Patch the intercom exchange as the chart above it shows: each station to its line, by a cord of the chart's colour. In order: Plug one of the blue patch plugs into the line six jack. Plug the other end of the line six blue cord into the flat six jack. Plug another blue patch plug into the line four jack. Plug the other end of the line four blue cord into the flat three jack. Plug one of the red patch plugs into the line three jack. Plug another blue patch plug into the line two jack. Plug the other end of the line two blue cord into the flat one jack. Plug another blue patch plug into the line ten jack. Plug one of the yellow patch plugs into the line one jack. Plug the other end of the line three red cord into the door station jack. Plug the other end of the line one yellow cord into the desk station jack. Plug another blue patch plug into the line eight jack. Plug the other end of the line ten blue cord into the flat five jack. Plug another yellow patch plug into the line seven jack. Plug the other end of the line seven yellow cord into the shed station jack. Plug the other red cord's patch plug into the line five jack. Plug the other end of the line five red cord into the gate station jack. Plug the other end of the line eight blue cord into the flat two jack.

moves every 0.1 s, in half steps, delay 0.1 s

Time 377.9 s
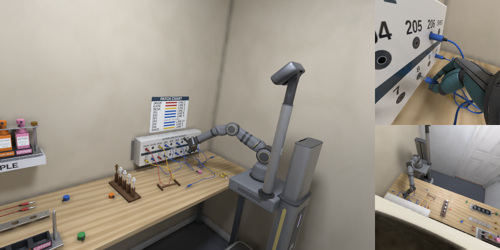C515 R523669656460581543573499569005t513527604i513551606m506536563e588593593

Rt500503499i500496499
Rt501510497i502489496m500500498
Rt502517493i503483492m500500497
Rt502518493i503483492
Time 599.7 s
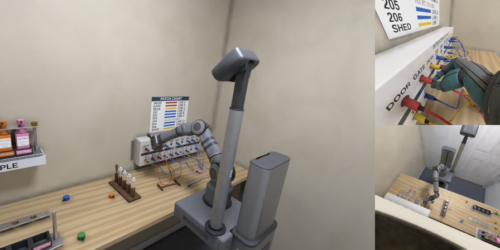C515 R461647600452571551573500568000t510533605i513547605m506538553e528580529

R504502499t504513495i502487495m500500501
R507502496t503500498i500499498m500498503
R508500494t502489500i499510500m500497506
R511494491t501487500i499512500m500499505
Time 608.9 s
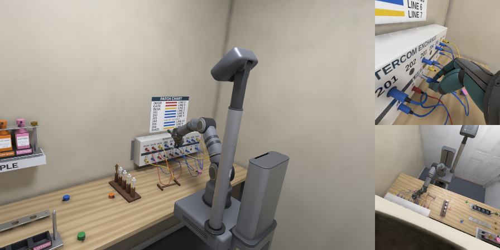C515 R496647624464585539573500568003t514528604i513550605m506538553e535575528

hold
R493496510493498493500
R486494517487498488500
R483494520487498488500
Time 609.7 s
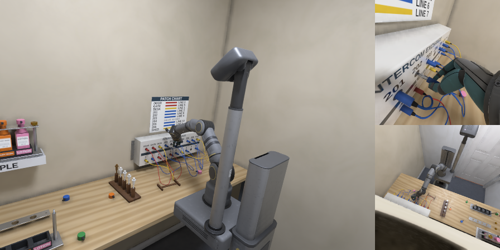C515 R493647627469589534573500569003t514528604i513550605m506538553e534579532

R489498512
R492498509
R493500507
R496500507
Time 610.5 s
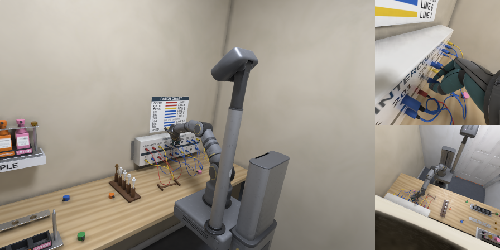C515 R491647630469589534573500569003t513528604i513550605m506538553e533583534

R493500507t502511497i502489496
Rt502512496i502487495
Rt503514495i503486494
hold
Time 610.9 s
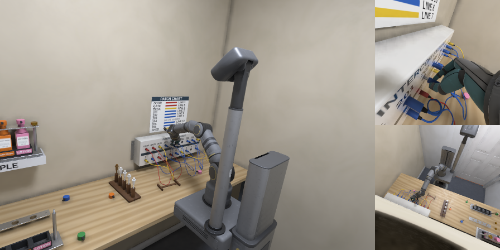C515 R490647630469589534573500569002t513529604i513550604m506538553e532584534

Ri502486495
hold
hold
hold
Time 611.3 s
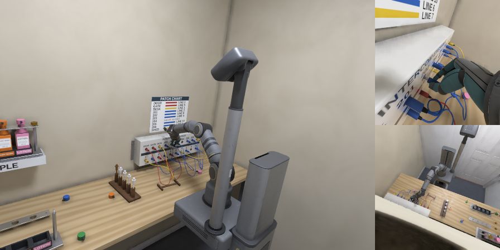C515 R490647630469589534573500569002t514529604i513550605m506538553e532584535

R500500500
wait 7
Ri502487495
Rt501506498i501494498
Rt500499500i500501500
hold
Rt500499500i500501500
Rt500498500i500502500
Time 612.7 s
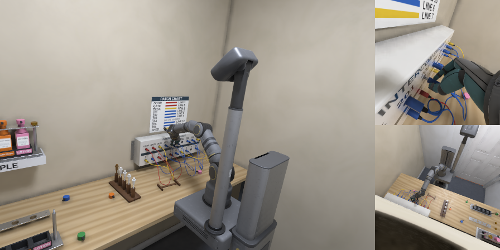C515 R490647630469589534573500569005t514527604i513552605m506538553e532584534

Rt500497500i500503500
Rt500494500i500506500m500500503
Rm500500505
Rt499496500
Rm499500505
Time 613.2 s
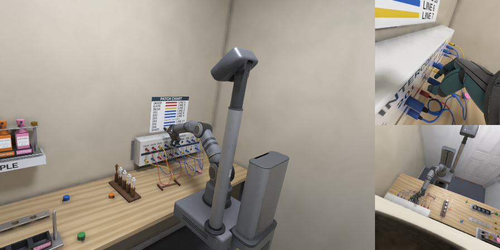C515 R490647630469589534573500569013t514522604i513558605m506538556e532584534

R507500496506500506500m499499504
R515502484514500514500
R524504476522500521500m500499503
R526506470526502525500m500500502
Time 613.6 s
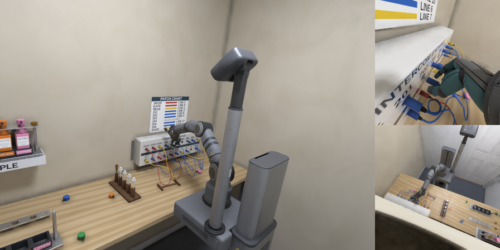C515 R491647629465586537573499569014t513521604i513559605m505537561e533582533

R522508474522500524500
hold
R507504493506500508500
hold
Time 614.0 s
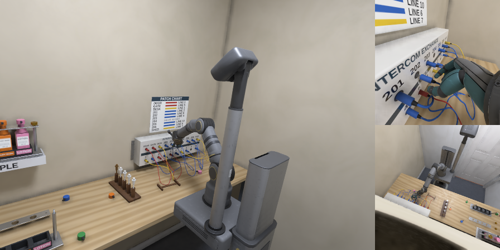C515 R493648626456577547573500569014t513521604i513559605m505537562e534575528

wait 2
Rt500499500i500501500
Rt500503500i500496500
Ri500496500
hold
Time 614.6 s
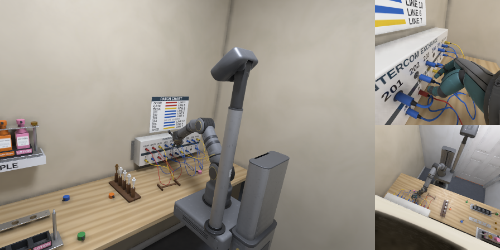C515 R494648626456577547573500568013t513522604i513557605m505537562e534575527

Rt500503500i500496500
hold
Rt500503500i500496500
Ri500496500
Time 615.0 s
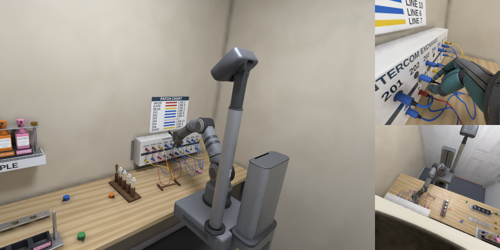C515 R494648626456577547573500568007t513525604i513553605m505537562e534575527

Rt500503500i500496500
Ri500496500
Rt499503500i500495500
Rt500503500i501495500
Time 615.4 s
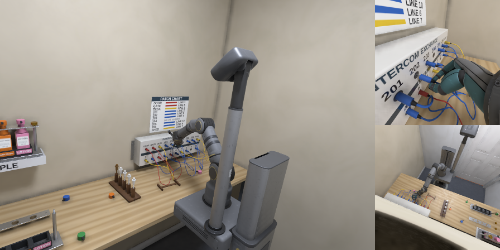C515 R494648626456577547573500568002t513528604i513549605m505537562e534575527

Rt500503501i500500499
Rt500503501i500501500
Rt500501500i500499500
Rt500504498i501492498m500500499
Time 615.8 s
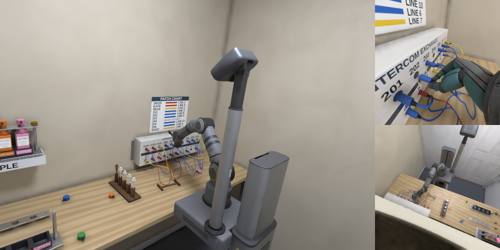C515 R494648626456577547573500568000t513531605i513548606m505537563e534575527

Rt501506497i502489497m500500497
R497500503
R493498507t501507498i502490497m500500497
R488498513m500500497
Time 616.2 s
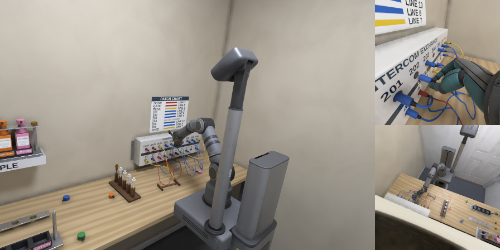C515 R494648626456577547573500568000t513531604i514545606m505537560e534575527

R482498519t501510497i502489496
R479500522t502512496i502487495m500500497
R476498524t502514496i502485494
R479500522t502515495i502484493m500500498
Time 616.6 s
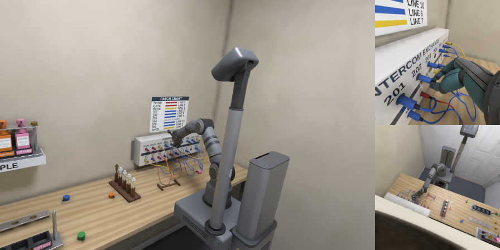C515 R492648628457577547573500568000t512531604i515545606m505537556e533577529

R482498516t502517494i502482492m500500498
R485498513t503518493i503482492m500500498
hold
Rm500501498
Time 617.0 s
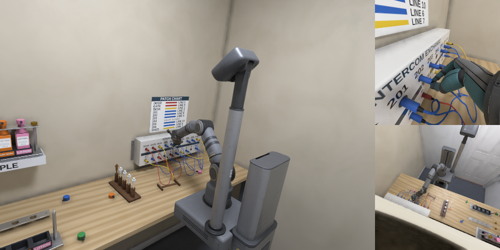C515 R492648629457577547574500568000t510531604i514544605m505537554e533579530

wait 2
R493498502t504517493i503483492
R500498494t503507497i501495497m500499503
R503500491t502488501i499515501m500499504
R506498491t502476500i499527500m500499508
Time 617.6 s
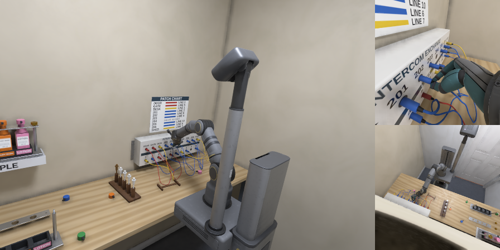C515 R492648629457577547573500568000t511531604i514545605m505538553e533578530

R508492491t501475500i499528499m500500504
R515484487t500484500i499517499m500500502
R526478478501500496500t500494500i500506500m500500503
R540476467505498489500
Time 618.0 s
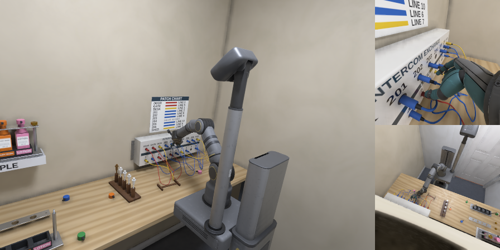C515 R492647628456576547573500568034t513508605i513572605m505537559e533576528

R562482459514494477500i500499500
R578492456523490464500
R593508464532482456500
R600522474539474454500
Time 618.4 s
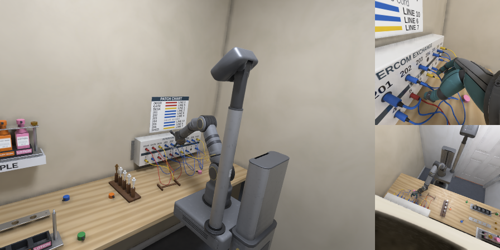C515 R501644622462578551571489570036t513506605i513573605m505536562e535570522

R603536488538462464500
R602546495534450477500
R600554502523440494500
R598558505509432508500
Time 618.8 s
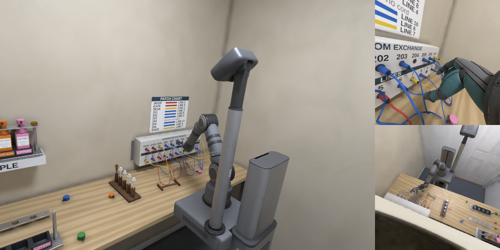C515 R517648620470574561554460574036t513506605i512573605m505537562e538568521

R596558507492428514500
R596556507479428513500
R598554508468434502500
R598552508462440485500
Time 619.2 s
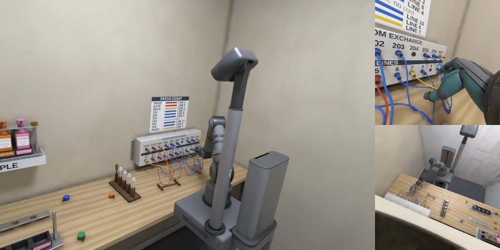C515 R531656621447571547526461588036t513506605i512573605m505537562e553572530

R595552511460450467500
R592552511461458454500
R581556511465468447500
R568562507471474444500
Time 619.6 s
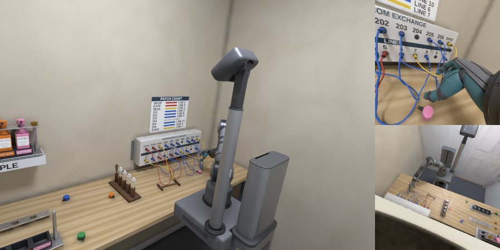C515 R545664621446583516495479598036t513506605i512573605m505537562e564577535

R545566505475480451500
R521566501482484461500
R503558500488490475500
R491546497
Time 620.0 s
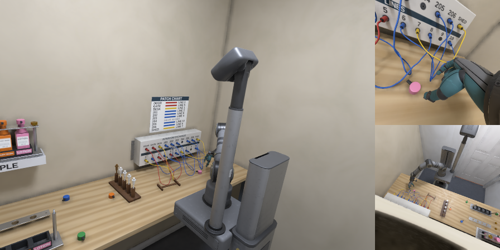C515 R555675622469595497480496598036t513506605i512573605m505537562e561583539

R490530496
R494516497
hold
hold
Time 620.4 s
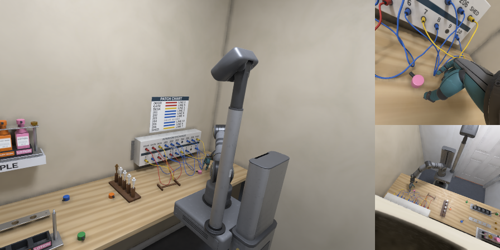C515 R554681621475597494477500597036t513506605i512573605m505537562e560586541

hold
R476500496
R455504492
R450514491
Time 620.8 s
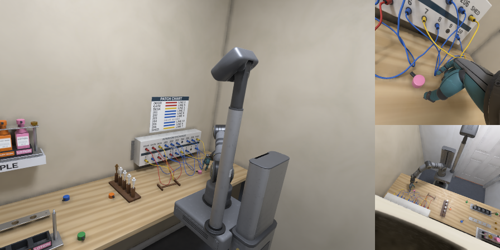C515 R553681621475597494477500597036t513506605i512573605m505537562e559586541

R462528491
R477536495
R487540496
R489536497
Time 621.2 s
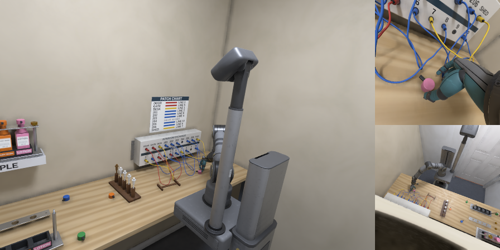C515 R547685620475597494477500597036t513506605i512573605m505537562e557586542

R491532497
R493524499
R494518500
hold
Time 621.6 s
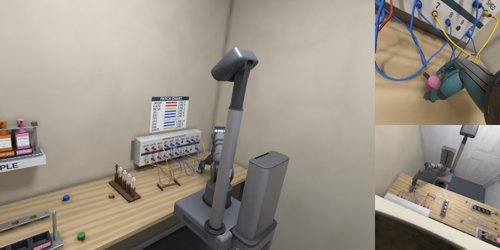C515 R546690619475597494478500597036t513506605i512573605m505537562e558589543

R497506500
hold
hold
hold
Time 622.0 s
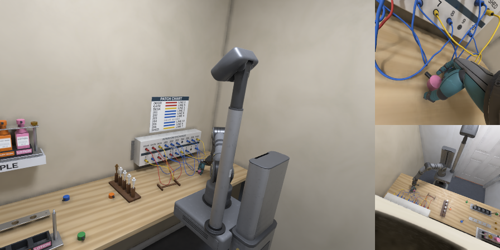C515 R545691619475597494477500597036t513506605i512573605m505537562e558590544

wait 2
Rt500503500i500495500
hold
Rt500504500i500495500
Rt500503500i500495500
Rt500504500i500495500
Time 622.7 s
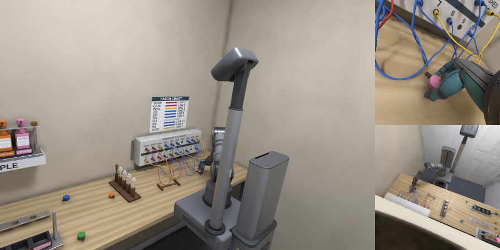C515 R545691619475597494477500597031t513509605i513568605m505537562e558590544

Rt500504500i500495500
Rt500504500i500495500
Rt500504500i500494500
Rt500504500i500494500
